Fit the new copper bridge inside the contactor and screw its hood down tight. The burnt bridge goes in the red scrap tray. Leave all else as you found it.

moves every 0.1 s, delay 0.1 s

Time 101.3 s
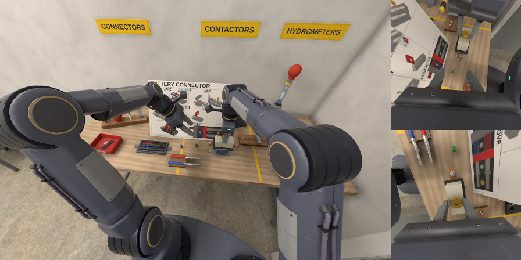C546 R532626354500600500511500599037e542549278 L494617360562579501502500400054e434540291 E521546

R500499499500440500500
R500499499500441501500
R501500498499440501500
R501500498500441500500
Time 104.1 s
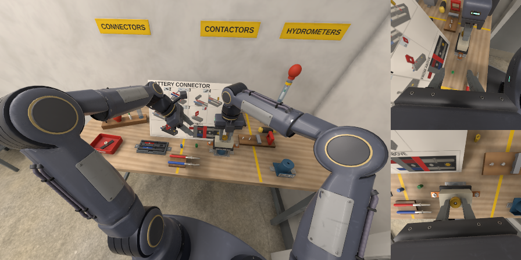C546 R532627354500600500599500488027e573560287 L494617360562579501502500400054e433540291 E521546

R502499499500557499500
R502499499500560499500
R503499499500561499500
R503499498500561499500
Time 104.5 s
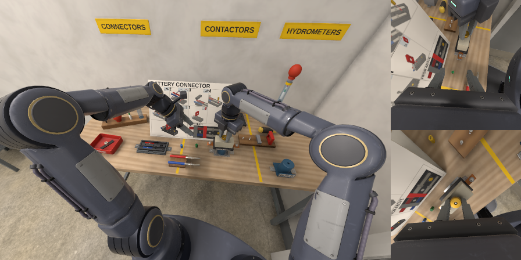C546 R531627354500600500557500418027e568557285 L494617360562579501502500400054e434540291 E521546

R504499498500561499500
R503499497500559499500
R503499497499560499500
R503499496499560499500
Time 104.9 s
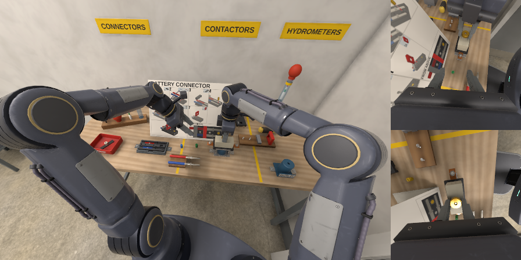C546 R531627354500600501471501404027e563554283 L494617359562579501502500400054e434540291 E521546

R503499496499559499500
R503499496499560500500
R503499496499561500500
R502499495499559499500
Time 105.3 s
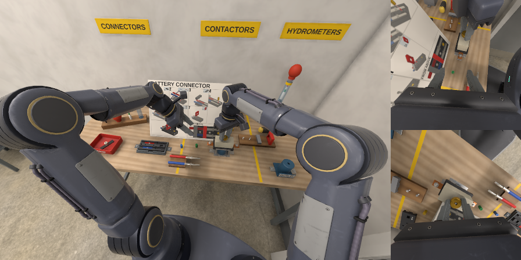C546 R532627354499600501407500462027e558552281 L494617359562579501502500400054e434540290 E521546

R502500495499560499500
R502500495499560500500
R501500495498559500500
R501500495498560500500
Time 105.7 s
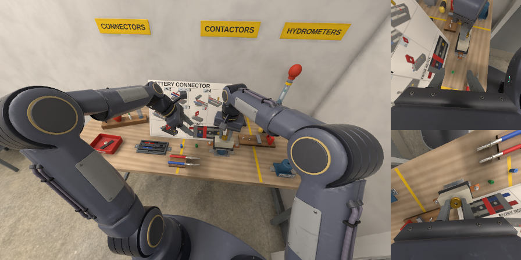C546 R532627354500600501412499548027e552550279 L494617359562579501502500400054e434540290 E521546

R501500495499560500500
R501500496499561500500
R500500496499560500500
R500500496499559500500
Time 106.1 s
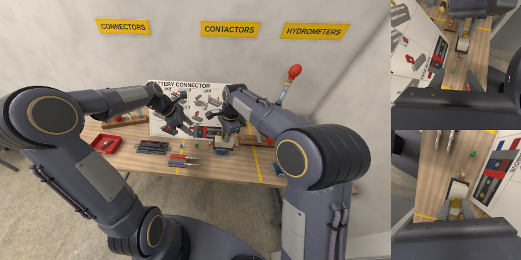C546 R532627354500600501483499599027e545549279 L494617359562579501502500400054e434540291 E521546

R500500496499560500500
R500500497499561500500
R500500497499560500500
R501500497500555500500
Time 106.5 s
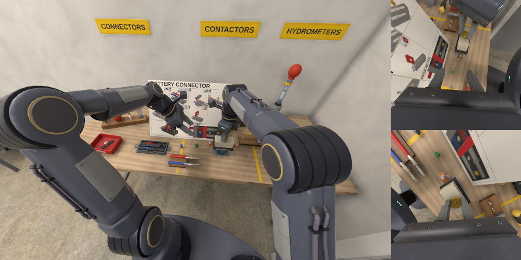C546 R532627354500600500566500575027e538549278 L494617359561579501502500400054e434540291 E521546

R501500498500534500500
hold
R501500498499502500500
hold
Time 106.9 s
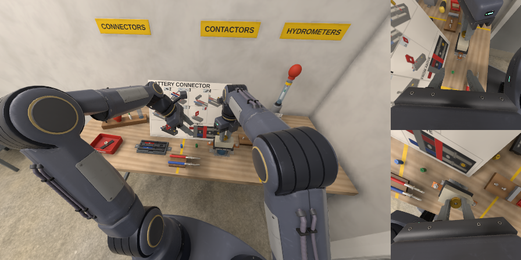C546 R532627354500600501591500542027e534550277 L494617360562579501502500400054e434540291 E521546

hold
R501499498500493500510
R501499498500484500500
R501499498500466500500
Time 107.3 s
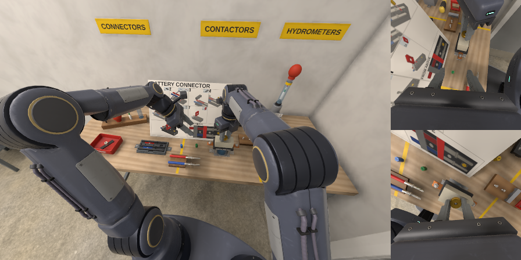C546 R532627354500600500588500548027e534550277 L494617360562579501502500400054e434540291 E521546

R501499498500449500500
R500499499500441500500
R500499499500440500500
R500499499500441500500
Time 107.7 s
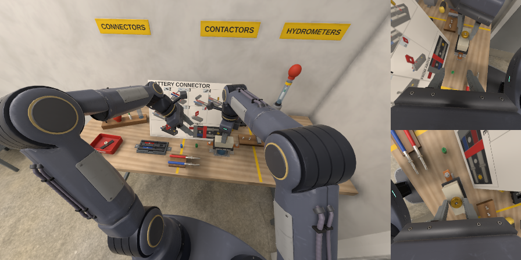C546 R532627354500600500533500595037e540549278 L494617360562579501502500400054e433540291 E521546

R501498499500440500500
R500498499500441501500
R500499499500442501500
R501500499500441500500
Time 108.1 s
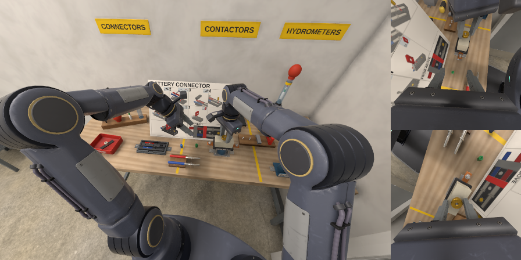C546 R532626354500600500446500584037e547549279 L494617360562579501502500400054e433540291 E521546

R501499499500441500500
R500499498500440500500
R500499498500441500500
R500499499500441500500
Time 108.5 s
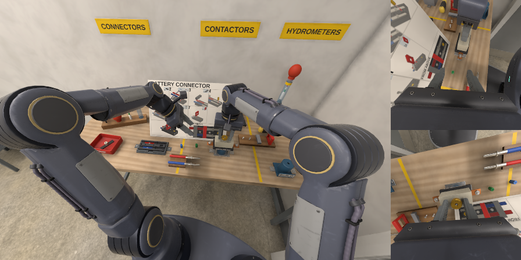C546 R532626354500600500401500511037e553550280 L494617360562579501502500400054e433540291 E521546

R501499499500441500500
R501500499500441500500
R501500499500441500500
R500500499500440500500
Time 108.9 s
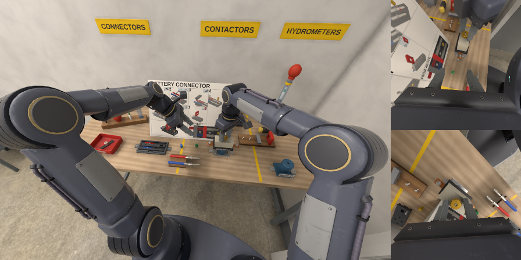C546 R532626354500600500429500430037e559552282 L494617360562579501502500400054e433540291 E521546

R500499498500441500500
R500499498500441500500
R501499499500441500500
R501500499500440500500
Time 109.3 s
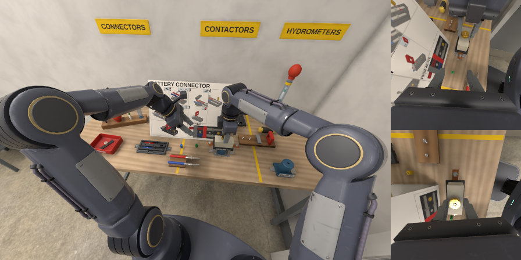C546 R532626354500600500510500400037e565554284 L494617360562579501502500400054e433540291 E521546

R500500499500441500500
R500499499500440500500
R501499499500441500500
R501499499500441500500
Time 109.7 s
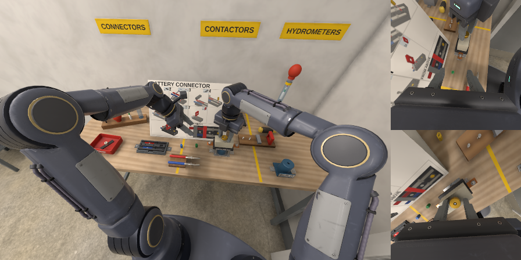C546 R532626354500600500584500445037e569558286 L494617360562579501502500400054e433540291 E521546

R500499499500445501500
R500500499500465500500
R500500499500488500500
hold
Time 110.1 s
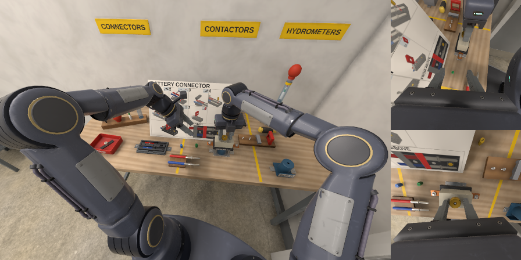C546 R532627354500600500600500506037e573561287 L494617360561579501502500400054e433540291 E521546

hold
R501499499500507500477
R501499498500517500500
R500499498500534500500
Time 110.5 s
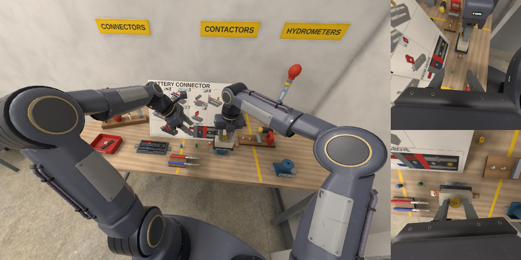C546 R532627354500600500600500499037e573561287 L494617360561579501502500400054e433540291 E521546

R500499499500551500500
R500499499500557500500
R502499499500560499500
R503499499500560499500
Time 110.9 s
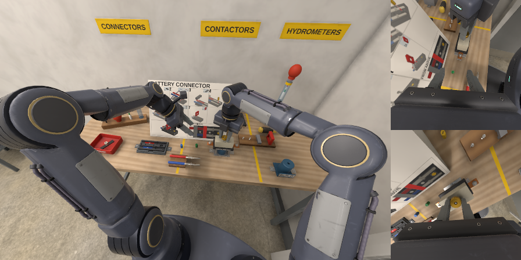C546 R531627354500600500573500431026e570558286 L494617360562579501502500400054e434540291 E521546

R503499498500559499500
R503499498500560499500
R503499498500559499500
R504499497499560499500
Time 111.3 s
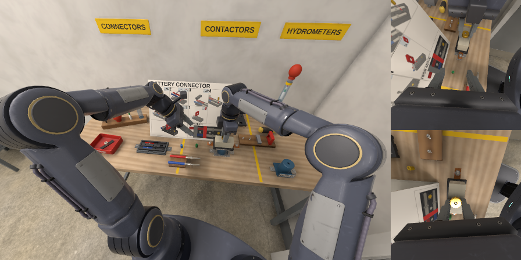C546 R531627354499600500492500400026e565555284 L494617359562579501502500400054e434540291 E521546

R504500496499559499500
R503500496499561499500
R503500496499559499500
R503500495499559499500
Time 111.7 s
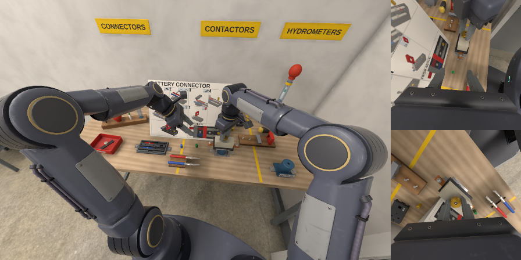C546 R531627354500600501418500443026e559552282 L494617359562579501502500400054e434540290 E521546

R502500495499559500500
R502500495498559500500
R502500495498558500500
R500499499501488500500
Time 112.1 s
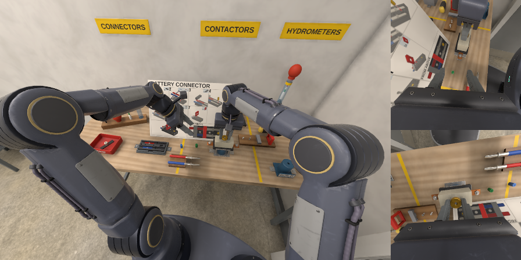C546 R532627354500600500404500526027e553550280 L494617359561579501502500400054e433540291 E521546

hold
hold
R501499500500497500500
hold
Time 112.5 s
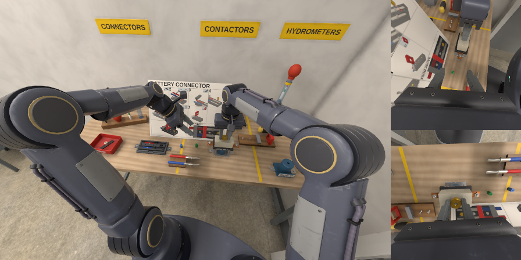C546 R532627355500600501400500507026e554550281 L494617360562579501502500400054e433540291 E521546

R501499499500500500500
R501499500501504500500
R501499500501511500500
R501499499500519500500
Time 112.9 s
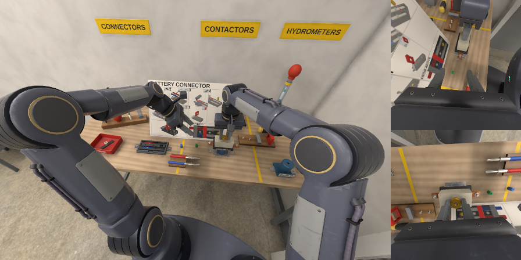C546 R532627355500600501400500510026e554550281 L494617360562579501502500400054e434540291 E521546

R501499499500526500500
R500499499500529500500
R500499499500529500500
R500499499500527500500
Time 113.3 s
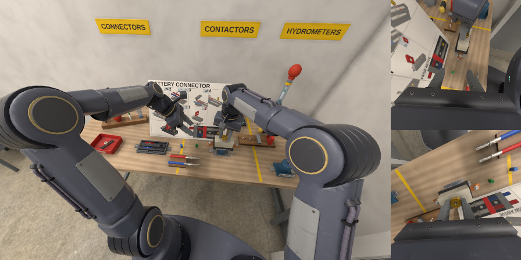C546 R532627355500600501411500545027e551550280 L494617360561579501502500400054e433540291 E521546

R500499499501524500500
R500499498501519500500
R500499499500514500500
R500499499
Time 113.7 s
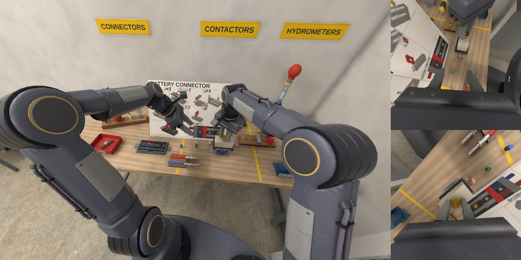C546 R532627355501600501428500570027e549550279 L494617360561579501502500400054e433540291 E521546

hold
hold
R500499499501502501538
hold
hold
